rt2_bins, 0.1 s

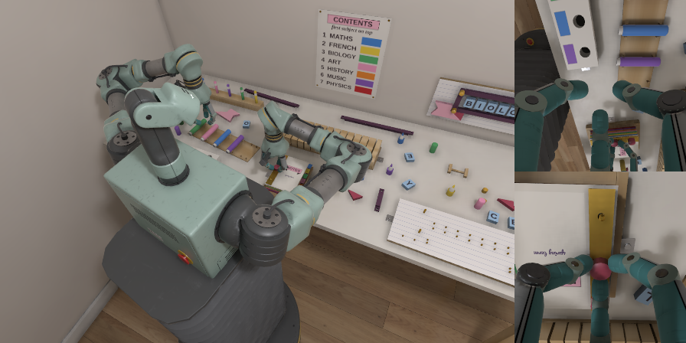R 418 34 71, 0 0 -100, 34 94 -1, 18, tips 0 -17 146, 15 9 147, -14 8 147. L 369 303 215, 0 -1 -100, 85 52 0, 29, tips 0 23 147, 19 -11 147, -20 -11 147. Base. Camera -193 -453 996, 46 44 -77, 59 -80 -10

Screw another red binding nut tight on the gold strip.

0 129 128 128 128 128 163 223 128 126 129 130 129 129 126 129 129 128 128 128 128 128 128 202 128 128 128 128 128 128 128 128 128 128 128 128
